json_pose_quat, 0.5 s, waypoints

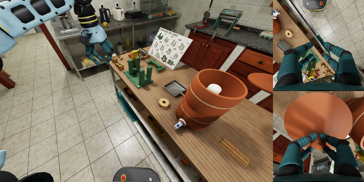R 463 -584 355, 20 0 -98, 0 100 0, 4, tips 20 -9 128, 19 11 128, -19 17 130, -19 -17 131. L 525 167 375, -1 -9 -100, 1 100 -9, 27, tips 19 21 131, 19 -21 131, -19 -21 131, -19 22 131. Base. Camera 134 0 611, 67 3 -75, 5 -100 0
{"right": {"position": [0.463, -0.584, 0.355], "rotation": [0.103, 0.001, 0.995, 0.001], "gripper": 0.004, "thumb": [0.020, -0.009, 0.128], "index": [0.019, 0.011, 0.128], "middle": [-0.019, 0.017, 0.130], "ring": [-0.019, -0.017, 0.131]}, "left": {"position": [0.525, 0.167, 0.375], "rotation": [0.003, -0.004, -0.999, 0.047], "gripper": 0.027, "thumb": [0.019, 0.021, 0.131], "index": [0.019, -0.021, 0.131], "middle": [-0.019, -0.021, 0.131], "ring": [-0.019, 0.022, 0.131]}, "base": [0.000, 0.000, 0.000]}

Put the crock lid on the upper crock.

{"right": {"position": [0.459, -0.576, 0.398], "rotation": [0.102, 0.000, 0.995, 0.001], "gripper": 0.000, "thumb": [0.019, 0.008, 0.117], "index": [0.019, -0.021, 0.106], "middle": [-0.019, -0.021, 0.105], "ring": [-0.019, 0.023, 0.105]}, "left": {"position": [0.524, 0.168, 0.376], "rotation": [0.003, -0.004, -0.999, 0.049], "thumb": [0.019, 0.022, 0.132], "index": [0.019, -0.022, 0.131], "middle": [-0.019, -0.022, 0.131]}}
